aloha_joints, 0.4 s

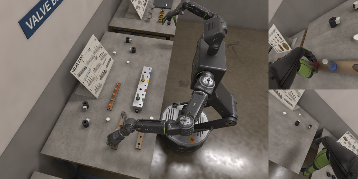R joints 107 105 -77 118 -88 83 -167, 335 -470 219, -1 -1 -100, 100 0 -1, 96, tips 15 -12 123, 23 106 124, 6 106 125, -10 40 66, -21 39 60. L joints 98 76 -110 73 74 -47 37, 519 604 44, -1 1 -100, -86 -51 0, 19, tips 16 -29 124, 24 -61 125, 6 -65 125, -10 -41 59, -21 -40 53. Torso joints 350. Base. Camera 281 1034 1212, 15 -59 -80, -97 -24 -1
[1.715, 1.324, -1.927, 1.272, 1.283, -0.826, 0.649, 0.19, 0.016, -0.029, 0.124, 0.024, -0.061, 0.125, 0.006, -0.065, 0.125, -0.010, -0.041, 0.059, -0.021, -0.040, 0.053, 1.863, 1.834, -1.338, 2.053, -1.544, 1.441, -2.917, 1.00, 0.015, -0.012, 0.123, 0.023, 0.106, 0.124, 0.006, 0.106, 0.125, -0.010, 0.040, 0.066, -0.021, 0.039, 0.060, 0.350, 0.000, 0.000, 0.000]

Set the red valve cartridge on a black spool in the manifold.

[1.943, 1.322, -1.922, 1.423, 1.167, -1.158, 0.890, 0.04, 0.017, -0.049, 0.117, 0.022, -0.051, 0.121, 0.005, -0.053, 0.121, -0.010, -0.042, 0.057, -0.021, -0.041, 0.051, 1.863, 1.834, -1.338, 2.052, -1.544, 1.441, -2.917, 1.00, 0.015, -0.012, 0.123, 0.023, 0.106, 0.124, 0.005, 0.106, 0.125, -0.010, 0.040, 0.066, -0.021, 0.039, 0.060, 0.350, 0.000, 0.000, 0.000]
